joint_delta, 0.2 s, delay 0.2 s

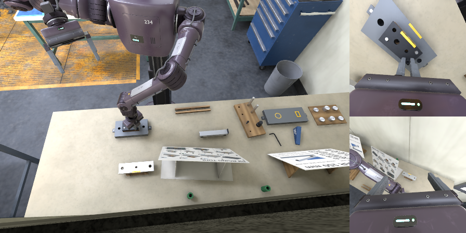R joints 130 66 -80 126 -71 19 -59, 450 -129 1477, 57 49 -65, 69 -72 6, 110. L joints 85 -6 -129 77 -52 3 -129, 413 -42 923, -1 0 -100, -82 57 1, 12. Torso joints 923. Base. Camera 836 254 1922, -47 -6 -88, -16 99 2

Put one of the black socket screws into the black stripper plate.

R500500500501500500501500 L505490488499509507355515 B500500500
